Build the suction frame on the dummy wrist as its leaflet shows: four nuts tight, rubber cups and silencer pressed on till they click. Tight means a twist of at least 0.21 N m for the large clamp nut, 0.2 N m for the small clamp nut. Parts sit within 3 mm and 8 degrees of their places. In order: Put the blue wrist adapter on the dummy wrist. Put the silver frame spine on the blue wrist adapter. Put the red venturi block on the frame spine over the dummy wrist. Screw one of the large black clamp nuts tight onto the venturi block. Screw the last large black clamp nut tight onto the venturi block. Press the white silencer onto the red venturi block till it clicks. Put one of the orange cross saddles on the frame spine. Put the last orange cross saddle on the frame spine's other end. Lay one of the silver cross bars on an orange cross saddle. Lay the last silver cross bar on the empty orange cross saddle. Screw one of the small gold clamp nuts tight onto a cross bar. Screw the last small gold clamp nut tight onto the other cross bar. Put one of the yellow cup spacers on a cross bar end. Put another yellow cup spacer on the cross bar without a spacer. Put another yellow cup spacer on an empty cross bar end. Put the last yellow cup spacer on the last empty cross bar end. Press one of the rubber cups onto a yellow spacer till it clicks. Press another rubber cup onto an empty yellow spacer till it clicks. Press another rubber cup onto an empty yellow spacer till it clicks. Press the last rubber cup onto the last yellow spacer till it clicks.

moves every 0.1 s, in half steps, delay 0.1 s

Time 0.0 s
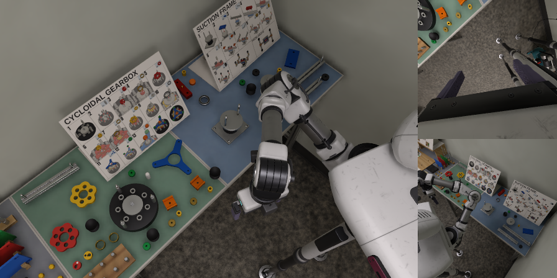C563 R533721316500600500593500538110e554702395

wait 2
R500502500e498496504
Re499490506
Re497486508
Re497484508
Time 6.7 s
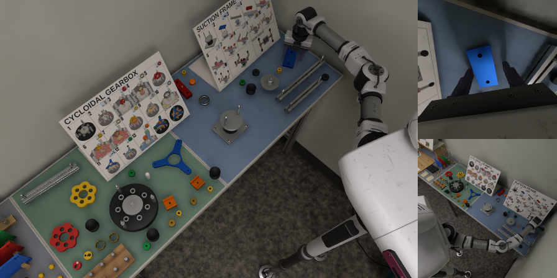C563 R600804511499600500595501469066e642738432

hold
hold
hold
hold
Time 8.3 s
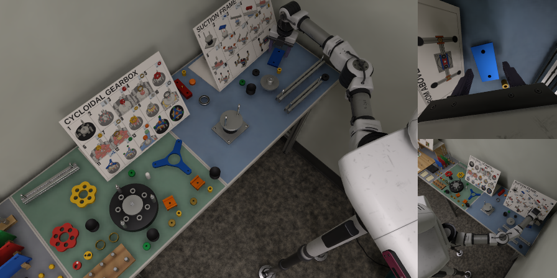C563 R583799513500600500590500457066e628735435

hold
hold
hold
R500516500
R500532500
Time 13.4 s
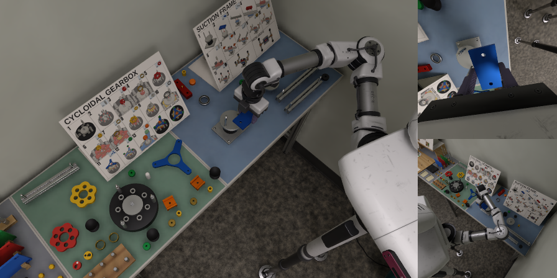C563 R538764410501600500569500428049e624709433

hold
hold
hold
R486504518
R470510536
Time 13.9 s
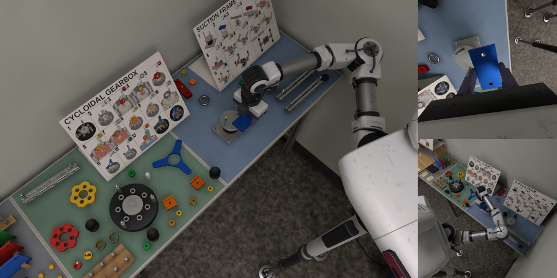C563 R538766410501600500570500428049e624710434

R461514545502502500500
R459514545
R463512543
R468512538502500502500
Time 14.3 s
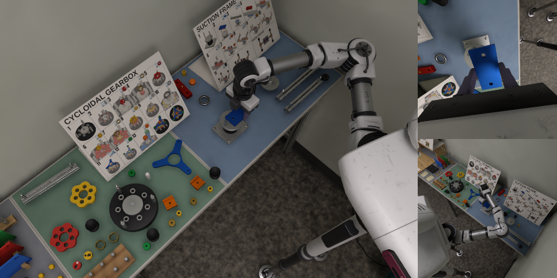C563 R530769419501600501569500428049e617712434

R481506522
R493500509
hold
hold
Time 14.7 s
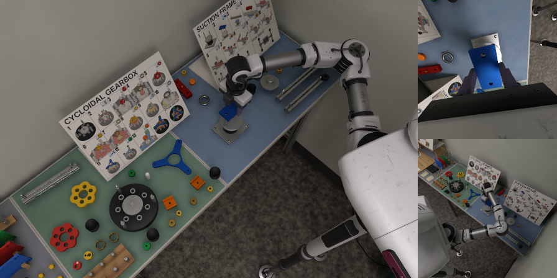C563 R527770423500600502569501427049e616713434

R500502500
R498504500498502500500
R498508500
R500512500
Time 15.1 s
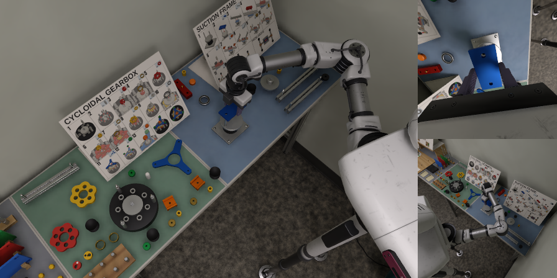C563 R527771423500600501568500427049e615713434

R502514500e498514502
R502516500
hold
R500502500
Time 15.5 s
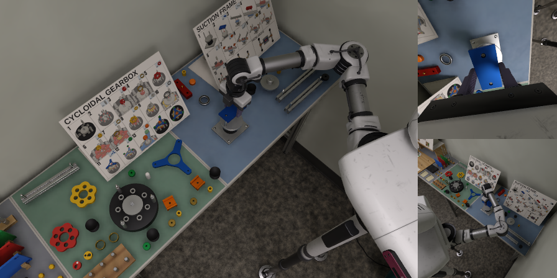C563 R527774423500600501568500427049e616716435

hold
hold
R500518500
R500536500
R500550500
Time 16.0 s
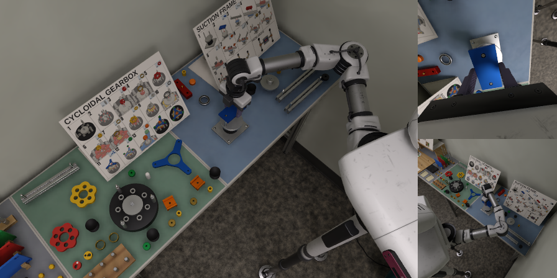C563 R527776423500600501568500427049e616717435

R498552500
R498546500
R500538500
R500530500
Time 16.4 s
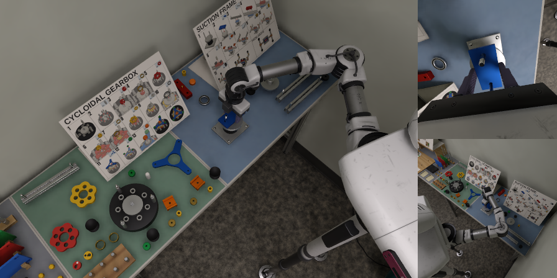C563 R527786423500600501568500427049e615722436

R500524500
hold
hold
R500504500500500500510
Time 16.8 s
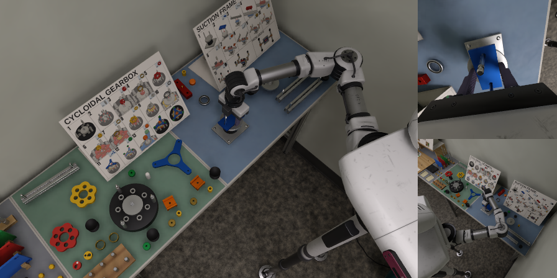C563 R527789423501600501568500427049e615723436

R500502500500500500513
hold
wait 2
R500500500
hold
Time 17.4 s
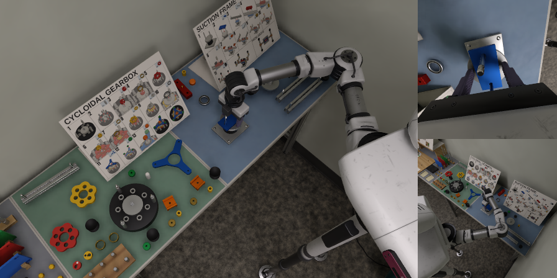C563 R527790423500600501568500427062e615723436

hold
hold
R500474500
R502448502
R518434514
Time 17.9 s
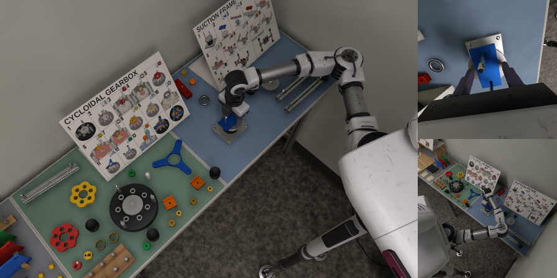C563 R527784423500600501568500427062e615721436

R540442527
R564466547
R580492559
R586506564
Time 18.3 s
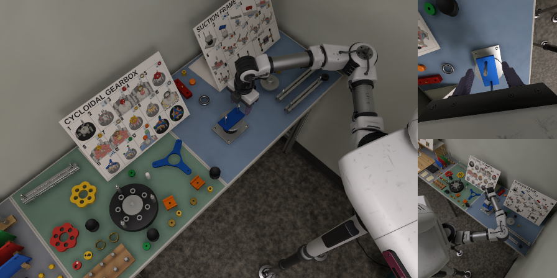C563 R539777432500600501568500427062e628717434

R586510564500500500480
R586510564
R587510566e574514479
R587508566e568518478
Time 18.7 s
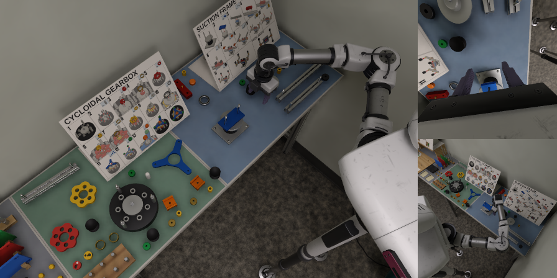C563 R557779445500600501568501427052e645719430

R586508564e567512474
R586508564
R586510564
R586510564
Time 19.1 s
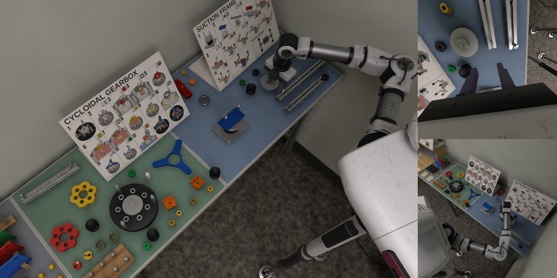C563 R575780458500600501568500427042e658721425

R587510566
R587508566500502500500
R584508564
R582516561
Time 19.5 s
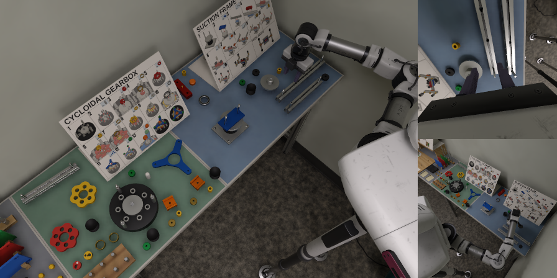C563 R593782471500600500568500426042e667723420

R573526556
R553542542
R531554524500500500500
R515558510
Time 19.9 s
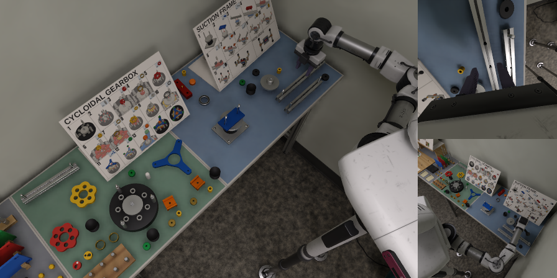C563 R605792480500600500568500426042e670727418

R504550503
R500530500
R498510500
hold
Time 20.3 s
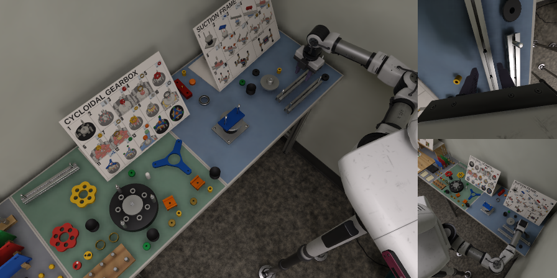C563 R605797481500600500568500426042e670730418

hold
R502518500
R504534498
R506542497
R504536498
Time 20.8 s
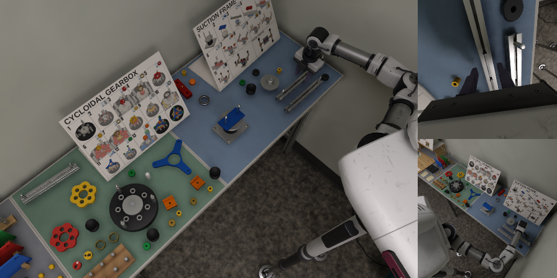C563 R606802480500600500568500426042e670733418

R502522500
hold
R500500500
R500500498500500500460
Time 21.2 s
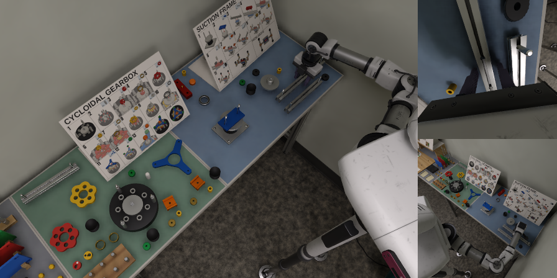C563 R606806480500600500568500426042e670734418

R500500500500500500460
R500500500500500500460
R500500500500500500460
hold
R500500500
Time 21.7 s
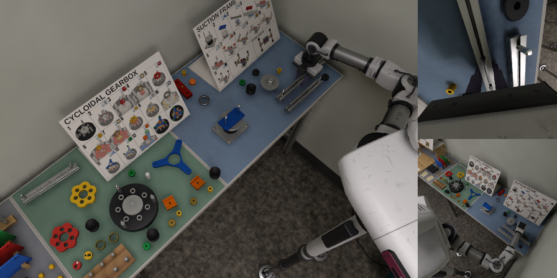C563 R606806480500600500568500426024e670734418

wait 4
R500474500
R500444500
R496414497
R489400489e500458500
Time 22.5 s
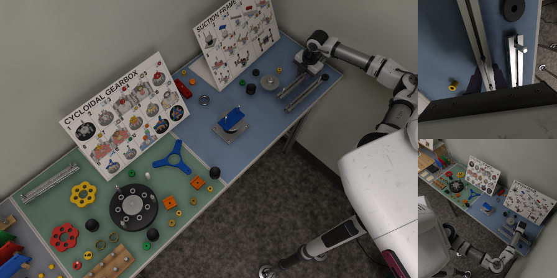C563 R606799480500600500568500426024e670729418

R468412468
R445434446
R429456432
R423462429
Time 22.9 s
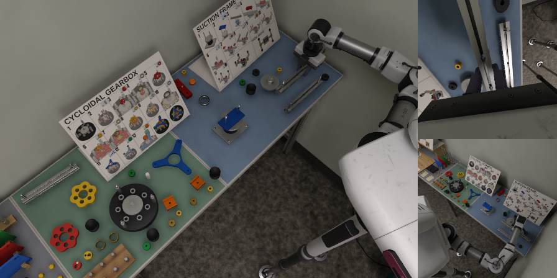C563 R598782472500600501568500426024e669722418

R422468425
R424468425
R424468425498498500500
R423466429
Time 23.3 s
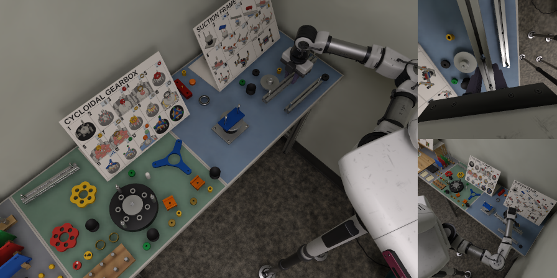C563 R582776457500600500568500426024e663718422

R423466427
R423468427
R423466427
R425468427
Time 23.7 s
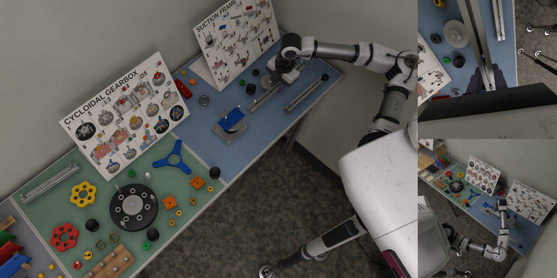C563 R566769442500600500568500427024e652713427

R425468427
R425468427498498502500
R423466427
R425468429
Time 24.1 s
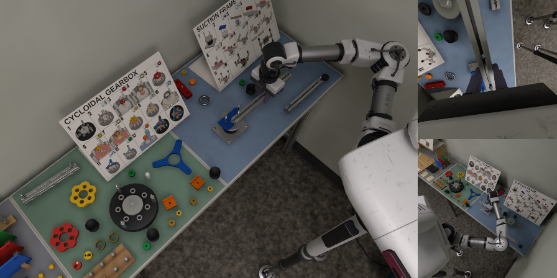C563 R550763427499600499569500427024e638708431

R432480438
R445496448
R468518468
R486532486
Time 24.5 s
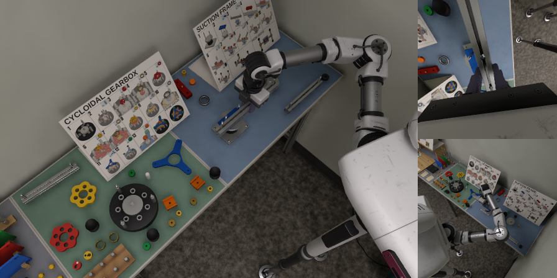C563 R536760415499600499569500427024e625705432

R498526498
R500510500
hold
hold
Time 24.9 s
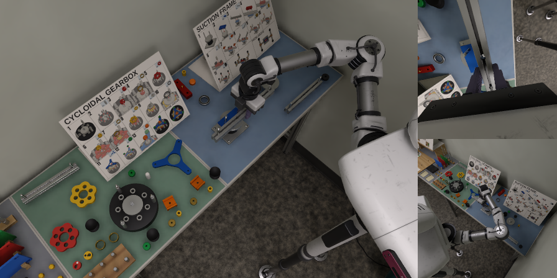C563 R536765414499600499569500427024e624707433

R489502511
R477508525
R468512532
R467512530
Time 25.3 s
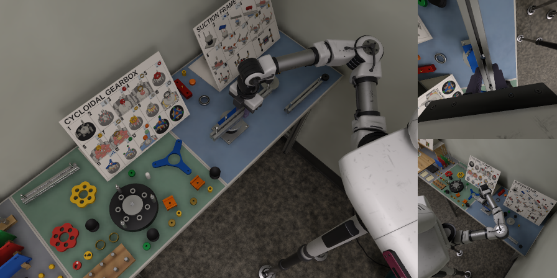C563 R533766417499600499569500427024e621708433

R471512528
R475508523500498500500
R486504516
hold
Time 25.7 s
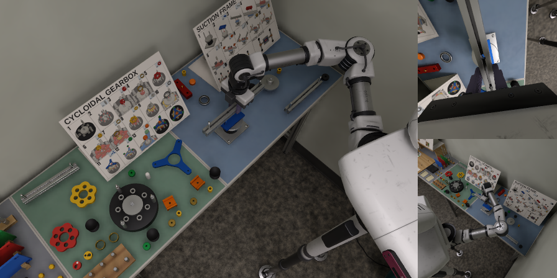C563 R527769423500600499569499428024e616710434

R500498500
hold
hold
R500500500500502500500
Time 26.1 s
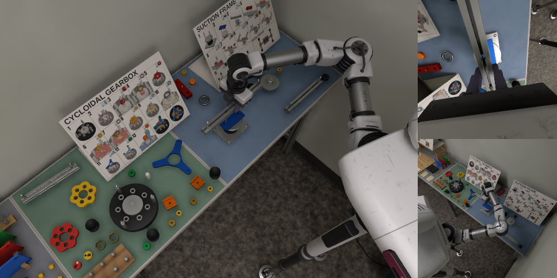C563 R527769423499600499569500428024e616710434

R500502498
R500506498
R500510498
R502512500
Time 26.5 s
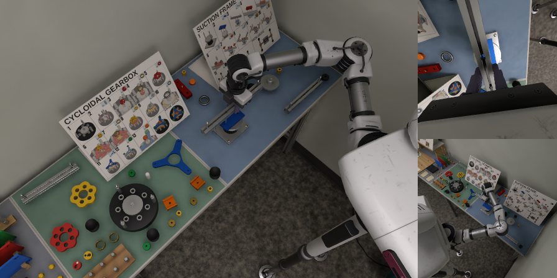C563 R527770423499600499569500427024e616711434

R502512500
hold
hold
R500508500
R500504502
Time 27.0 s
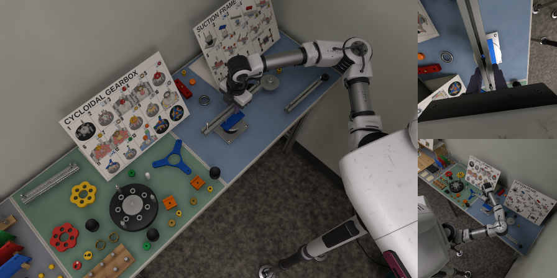C563 R527770423499600500569500427024e616710434

hold
R500504504500500500500
R498504504
R498504502
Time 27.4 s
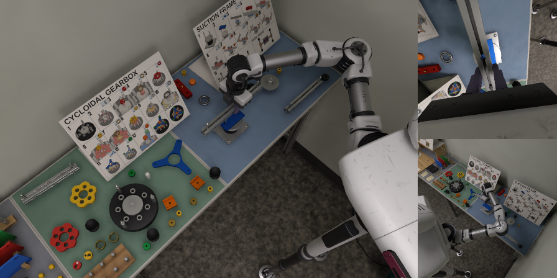C563 R527770423500600499569500427024e616710434

R498504498
hold
R500502496
hold
R502502496
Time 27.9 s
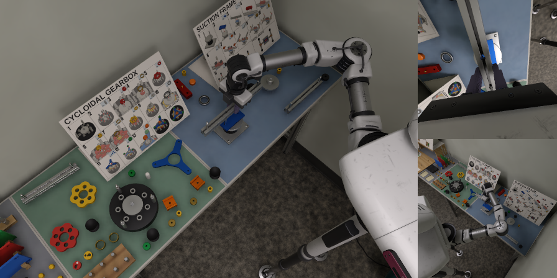C563 R527770423499600500569500427024e616710434

R503502496
hold
R502502500
hold
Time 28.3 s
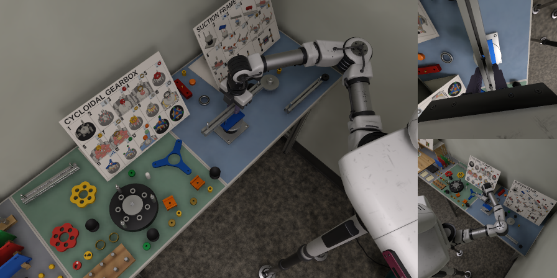C563 R527771423499600500569500428024e616710434

R502502502
R500502502
hold
R498498502
R496498500
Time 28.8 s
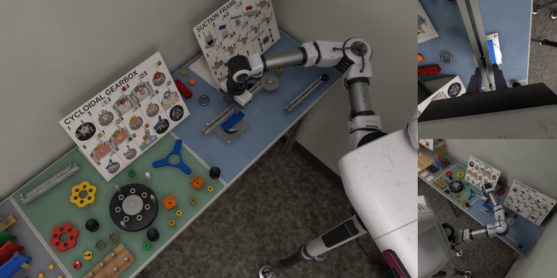C563 R527771423500600499569500427024e616711434

R498498498
hold
R500502498
R500506498
